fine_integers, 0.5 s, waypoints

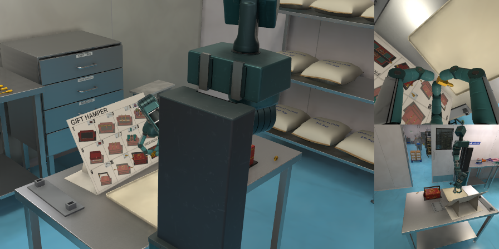R 288 528 115, 0 0 -100, -93 -36 0, 14, tips 0 -14 135, 14 8 136, -14 8 136. Base. Camera -875 -562 936, 71 58 -40, 64 -77 4
28773,52777,11526,25921,-17725,-75,1392,0,-1419,13457,1374,794,13581,-1361,786,13552,0,0,0

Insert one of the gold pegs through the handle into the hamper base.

28553,52936,11523,25928,-17725,-46,0,0,-1463,13443,1076,652,13383,-985,600,13352,1333,-46,-342
